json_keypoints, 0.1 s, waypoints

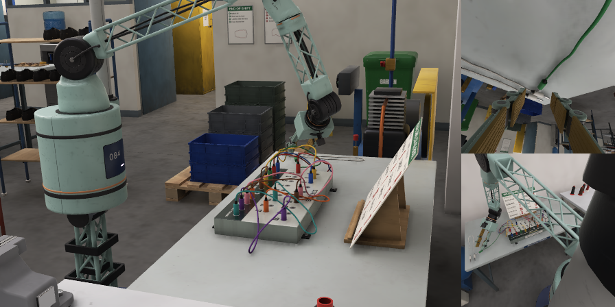R 677 475 60, -41 65 -64, -84 -54 0, 57. Base. Camera 1191 -1620 633, -35 90 -26, 94 35 -4
{"arm": {"points": [727.0, 396.5, 136.0, 709.5, 495.3, 59.9, 645.0, 453.9, 59.5]}, "base": [0.0, 0.0, 0.000]}

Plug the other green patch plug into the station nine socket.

{"arm": {"points": [712.9, 378.9, 117.8, 693.6, 480.4, 52.1, 649.3, 460.2, 51.9]}, "base": [0.0, -0.4, 0.000]}
